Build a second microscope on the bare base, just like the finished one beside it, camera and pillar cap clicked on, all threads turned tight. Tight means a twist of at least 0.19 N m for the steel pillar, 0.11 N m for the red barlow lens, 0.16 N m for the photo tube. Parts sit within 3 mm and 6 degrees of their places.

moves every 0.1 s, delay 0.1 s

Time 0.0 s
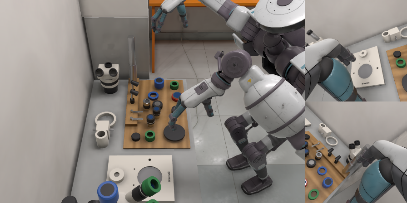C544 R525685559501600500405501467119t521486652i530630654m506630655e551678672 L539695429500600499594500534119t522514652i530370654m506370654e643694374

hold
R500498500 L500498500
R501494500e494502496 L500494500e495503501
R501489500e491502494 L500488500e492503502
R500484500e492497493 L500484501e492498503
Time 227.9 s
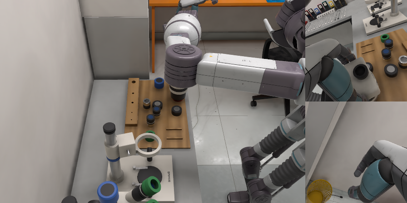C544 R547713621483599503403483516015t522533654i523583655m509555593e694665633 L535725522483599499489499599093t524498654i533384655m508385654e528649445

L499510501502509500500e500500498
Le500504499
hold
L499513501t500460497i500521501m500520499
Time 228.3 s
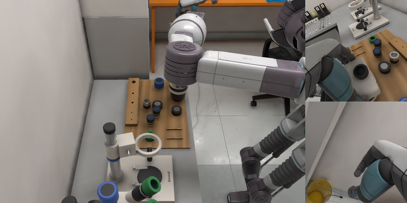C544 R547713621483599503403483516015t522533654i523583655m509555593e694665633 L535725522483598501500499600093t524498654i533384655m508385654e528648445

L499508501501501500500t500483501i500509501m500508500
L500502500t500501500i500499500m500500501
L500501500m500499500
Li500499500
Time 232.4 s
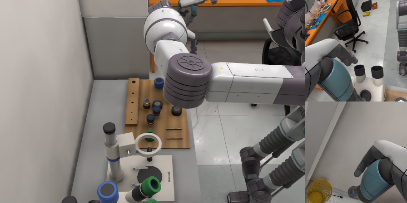C544 R547713622483599503403483516015t522533654i523583655m509555593e694665633 L537699522496600491428491431111t522509653i533380656m509375654e528630400

L497507499505465500500e510478471
L498510499504465500500
L498511499504467500500
L499517499504470500500
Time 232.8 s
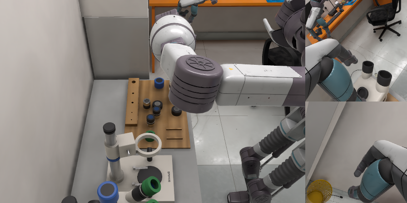C544 R546713622483599503403483516015t522533654i523583655m509555593e694665633 L536702522499600495470495405111t522509653i533380656m509375654e533619391

L498520499503473501500e511460505
L499522499502482501500e507467511
L501522499502492500500e502487509
L500515499501498500500e499499504
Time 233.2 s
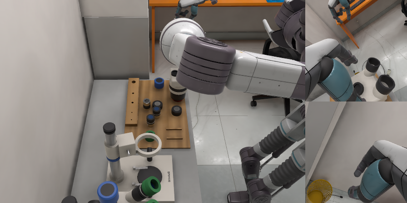C544 R547713622483599503403483516015t522533654i523583655m509555593e694665633 L536710522500600499501499400111t522509653i533380656m509375654e535608394

hold
L499501499
hold
hold
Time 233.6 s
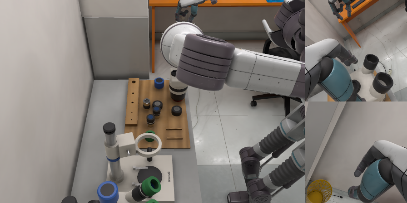C544 R546713621483599503403483516015t522533654i523583655m509555593e694666633 L535713522500600499502499400111t522509653i533380656m509375654e535608394

hold
hold
hold
L500500500
L500500501
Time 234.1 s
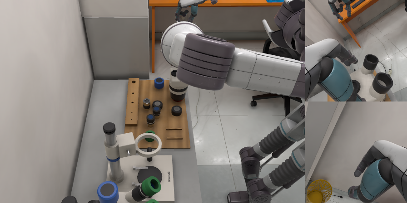C544 R546713622483599503403483516015t522533654i523583655m509555593e694666633 L535713522500600499502499400111t522509653i533380656m509375654e535608394

hold
hold
Lt500503500i501493498m500498500
Lt500504499i501492497m500496500
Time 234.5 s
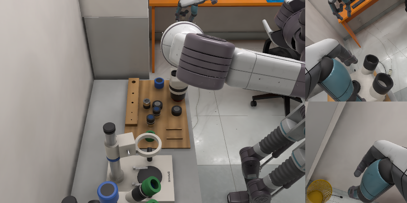C544 R547713622483599503403483516015t522533654i523583655m509555593e694666633 L535713522500600499502499400112t522509653i533379656m509375654e535608395

hold
hold
hold
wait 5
L499507499t500497501i500498499m500504500
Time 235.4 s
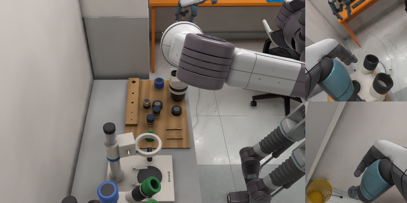C544 R547713622483599503403483516015t522533654i523583655m509555593e694666633 L535713522500600499502499400118t522513652i533377656m509371654e535608395

L498515499500499500500
L499522499
L499522500
L500519500e497505507
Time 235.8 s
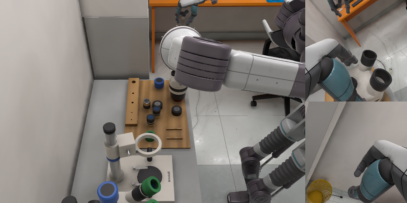C544 R547713622483599503403483516015t522533654i523583655m509555593e694666633 L535721522500600499503499400112t522510653i533380657m509375654e533612396

L500513501i501491497e498503506
L500507500i501491497
L501506499500500500500i501490496
hold
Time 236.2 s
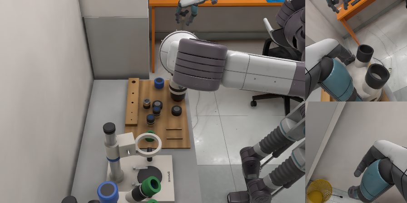C544 R547713622483599503403483516015t522533654i523583655m509555593e694665633 L535724522500600499503499400115t522510653i534374655m509375654e533613398

L500499499i500497497
Lt499497500i500499499m500503500
Lt499494500i500504500m500506500
Lt500494500i500508501
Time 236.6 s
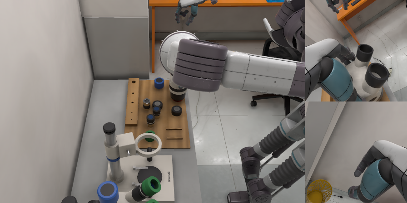C544 R547713622483599503403483516015t522533654i523583655m509555593e694665633 L535724522500600500503500400111t521507653i534373654m509378654e533613398

Lt500495500i500508501m500506500
Lt500494500i500506500m500506500
Lt500494500i500505500m500506500
Lt500499500i500505500m500501500
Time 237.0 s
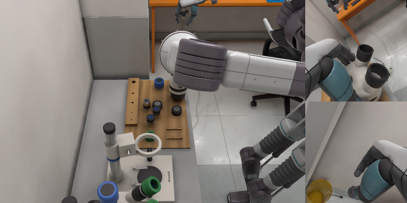C544 R547713622483599503403483516015t522533654i523583655m509555593e694665633 L535724522500600500503500400098t522502653i534385654m509384654e533613398

Li500505500
Lt500490501m500504500
Lt501472501i499510501m500512500
Lt502456497i499518501m500520498
Lt502453496i499521501m500522498
Li499522501
hold
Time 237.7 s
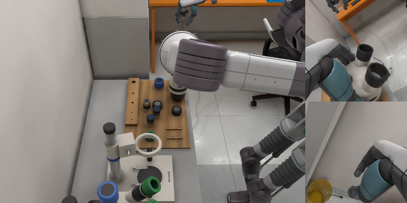C544 R547713622483599503403483516015t522533654i523583655m509555593e694665633 L535724522500600499503499400093t522498653i534385655m509385654e533613398

hold
L500491500
L498482497
L493473487
L487465473500499500500e513489463
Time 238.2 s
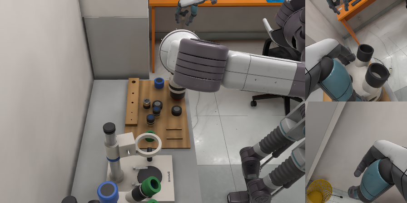C544 R546713622483599503403483516015t522533654i523583655m509555593e694665633 L534719520500600499503499400093t522498654i534384655m509384654e534612394

L481462459500497500500e518491451
L478463450500496500500e521499443
L477465447500497500500e524501441
L477468446499497499500e525504444
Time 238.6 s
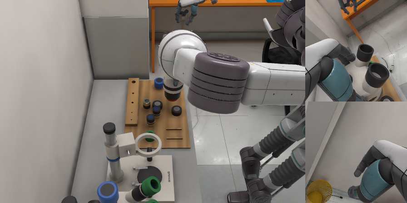C544 R547713621483599503403483516015t522533654i523583655m509555593e694665633 L525706501499600499507499400093t521498654i534384655m509384654e543610371

L477466447499496499500e528503447
L478466446499496499500e529504450
L479465445500496500500e531503454
L480467444499496500500e532504458
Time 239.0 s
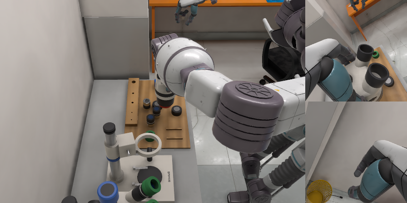C544 R546713622483599503403483516015t522533654i523583655m509555593e694665633 L516693478500600499512499401093t521498654i534384655m509384654e555612350

L481468444499496500500e533501461
L482468444499496500500e533503464
L483467444500496500500e534503466
L485470442500496500500e534505468
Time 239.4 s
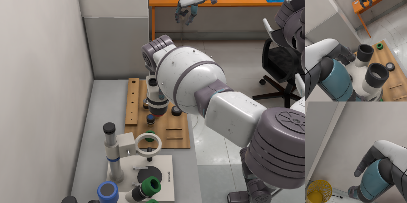C544 R546713622483599503403483516015t522533654i523583655m509555593e694665633 L509682455500600499518499402093t521498654i534384655m509384654e569615334

R500498500500501500500 L486469441500496501500t504456495m499523497e534504471
L487473440499495501500e532506474
L490479441499496500500e531508476
L491483445499496501500e529508479
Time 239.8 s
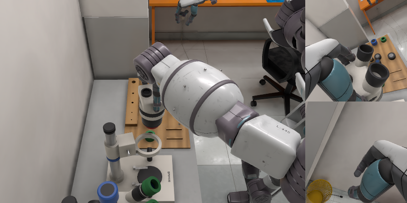C544 R546713621483599503403483517015t522533654i523583655m509555593e694665633 L503672430499600499523500403093t523498653i534384655m509384654e583618322

L494496458e520510485
L496504472e513508490
L498512487e504507496
L499516497e501505498
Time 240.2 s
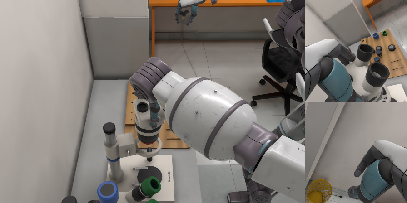C544 R546713621483599503403483517015t522533654i523583655m509555593e694665633 L502674417498600499525499403093t523498653i534384655m509384654e589622317

L500516502e498504500
L500511502e500502499
L501506501t501456495e499502500
Le500500500
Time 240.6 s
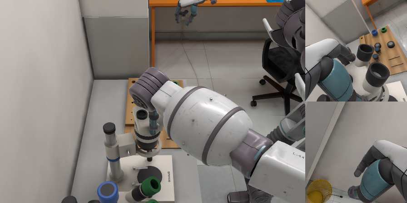C544 R546713622483599503403483517015t522533654i523583655m509555593e694665633 L501681417498600498525499403093t523498653i534384655m509384654e589624317

L501496500
hold
hold
hold
hold
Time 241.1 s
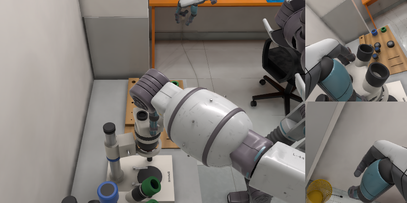C544 R546713622483599503403483517015t522533654i523583655m509555593e694665633 L501681417498600498525499403093t523498653i534384655m509384654e589624317

L502496500
L502496500501500500500
hold
hold
hold
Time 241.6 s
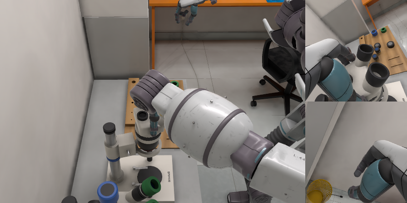C544 R546713621483599503403483517015t522533654i523583655m509555593e694665633 L502681417498600499525500403093t523498653i534384655m509384654e589624316

L500496501500500499500
L499497501t500456495
L500499501500500499500
L501500500
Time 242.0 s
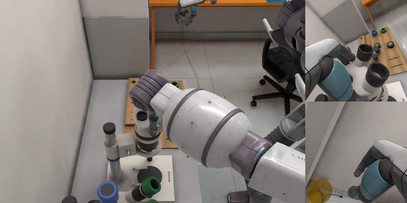C544 R546713622483599503403483517015t522533654i523583655m509555593e694665633 L501682417500600499525499403093t521498653i534384655m509384654e588624317

L501500500
L501500500
L501500500
L501500500
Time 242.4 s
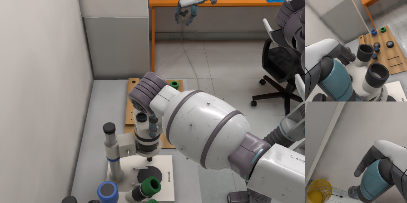C544 R546713621483599503403483517015t522533654i523583655m509555593e694665633 L501684417500600499525499403093t521498653i534384655m509384654e588625317

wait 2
L501496501
hold
L501497501
L500504500
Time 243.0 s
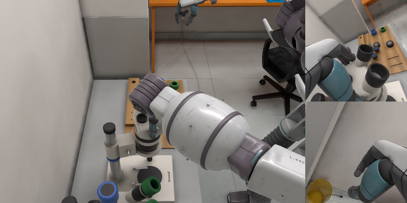C544 R546713622483599503403483517015t522533654i523583655m509555593e694665633 L501684417500600499525499403093t521498653i534384655m509384654e588625317

L500511500e499502500
L500516500e499502500
L500514500e499503500
L501510500e499503500
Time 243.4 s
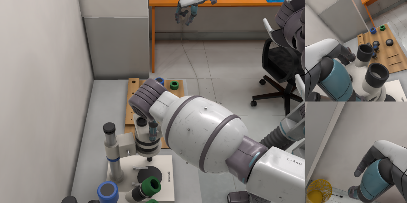C544 R546713621483599503403483517015t522533654i523583655m509555593e694665633 L501690417500600499525499403093t521498653i534384655m509384654e587627317

L501506500
L501503501
L501502500
L501500500
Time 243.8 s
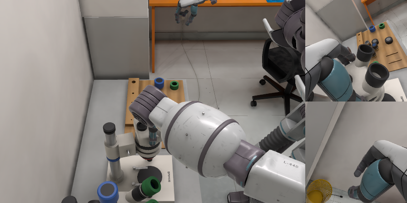C544 R546713621483599503403483517015t522533654i523583655m509555593e694665633 L501694417500600499525499403093t521498653i534384655m509384654e587628317

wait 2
Lt503456496
L500503500t502466499i499517501m500518499
Lt500489501i500506501m500506500
L500502500t499500500i500499500m500499500
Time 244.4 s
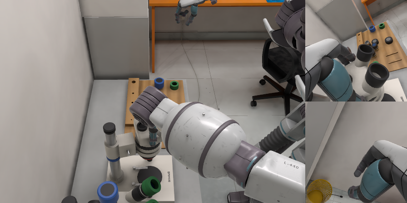C544 R547713622483599503403483517015t522533654i523583655m509555593e694665633 L501694417499600500525500403094t521498653i534384655m509384654e587628317

Lt500501500
Li500499500m500499500
Li500499500m500499500
Lt500501500i500497500m500497500
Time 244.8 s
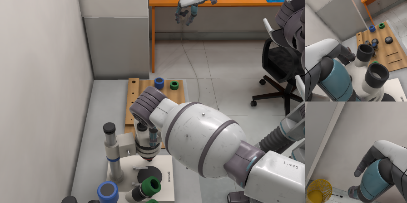C544 R546713622483599503403483517015t522533654i523583655m509555593e694665633 L501695417500600499525499403098t521501653i534383655m509382654e587629317

Lt500507500i500493500m500493500
Lt501510499i500492500m500491500
Lt501507500m500494500
Lm500499500
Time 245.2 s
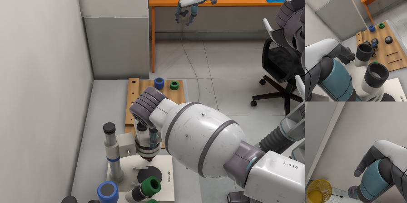C544 R547713622483599503403483517015t522533654i523583655m509555593e694665633 L501695417500600499525499403114t521509653i534374655m509375654e587629317

Lt500499500i500501500m500501500
hold
Lt500499500
hold
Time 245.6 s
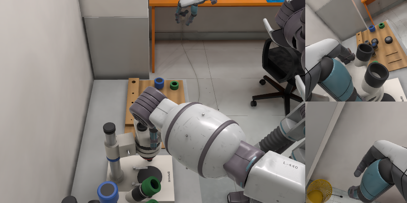C544 R547713622483599503403483517015t522533654i523583655m509555593e694665633 L501695417500600499525499403114t522509653i534375655m509375654e587628317

hold
hold
hold
L499500499
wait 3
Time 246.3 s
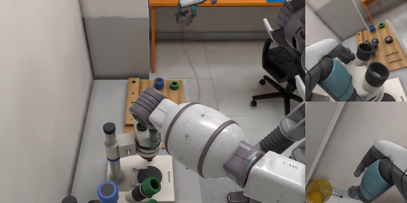C544 R546713622483599503403483517015t522533654i523583655m509555593e694665633 L501695417500600499525499403114t522509653i534375655m509375654e587629317

L500491500t500496500i500503500m500504500
L500481500t500495501i500501500m500502500
L501474501t500485502i499506501m500507500e501490501
L502472501t500499500i500501500m500502500e503489501
L504465500501502500500t500496500i500502500m500503500e503490501
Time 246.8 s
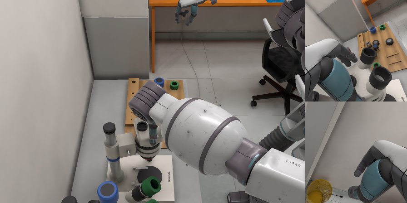C544 R546713622483599503403483517015t522533654i523583655m509555593e694665633 L501687417500600499525499403101t522500654i534378655m509379654e588625317

L507460498502506502500t499506499m500499500e508494497
L515462496504512510500e520502489
L523470495507516518500e533513481
L529483494509517524500m500499500e544523476
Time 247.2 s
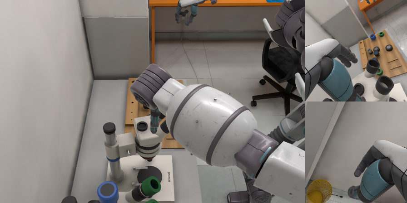C544 R546713622483599503403483517015t522533654i523583655m509555593e694665633 L505672416490599504514505401105t521504654i534379655m509380654e596626313

L530497494509516527500e550529475
L529511495510513529500
L527520496510509530500
L526530497509505531500
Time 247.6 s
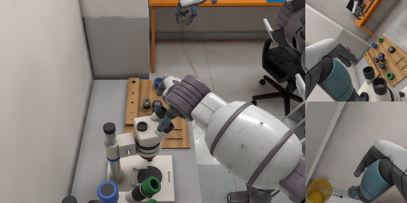C544 R547713622483599503403483517015t522533654i523583655m509555593e694665633 L515671415455587521488518402106t521505653i534379655m509379654e619640303

L525535498507501532500
L522540500505497532500
L519541501503494531500
L513538502501492527500
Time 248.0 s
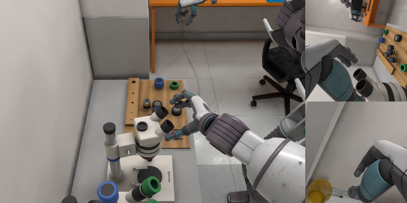C544 R547713621483599503403483517015t522533654i523583655m509555593e694665633 L523685415422556527479518404106t521505653i534379655m509379654e643651300

L508533502500492522500e519510501
L506531503499493520500e506509501
L503534503497492522500e491505501
R500499500 L503536505495491526500
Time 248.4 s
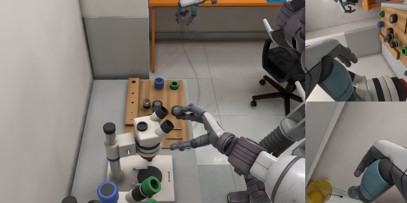C544 R547713622483599503403483517015t522533654i523583655m509555593e694665633 L526697415406528518485512402106t521505653i534379655m509379654e646654300

L498536504494490526500
L492533504494491524500
L486522503495494517500
L482511502497497508500
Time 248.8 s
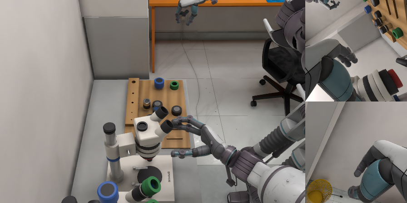C544 R547713622483599503403483517015t522533654i523583655m509555593e694665633 L524709417400493505495501400106t521505653i534379655m509379654e625656301

L485502501
L493499501
hold
hold
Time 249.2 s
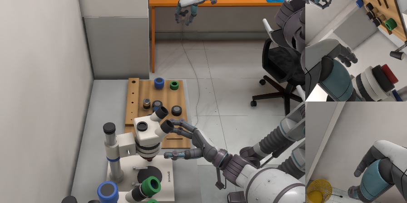C544 R547713622483599503403483517015t522533654i523583655m509555593e694665633 L519710417401489503497499400106t521505653i534379655m509379654e621656302

hold
L492500500e497504502
L485499500e493505503
L480498501501499500500e489506503
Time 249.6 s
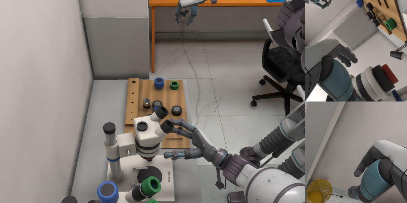C544 R547713622483599503403483517015t522533654i523583655m509555593e694665633 L517710417401489503497499400106t521505653i534379655m509379654e620657303

L478498501e489506502
L477498501500500500500
L477497501
L481497500
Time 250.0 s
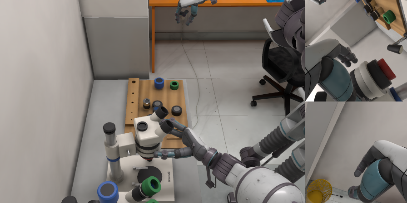C544 R547713622483599503403483517015t522533654i523583655m509555593e694665633 L508709417401489503497500400106t521505653i534379655m509379654e614658304

L486498500
L493499500
L498500500
hold
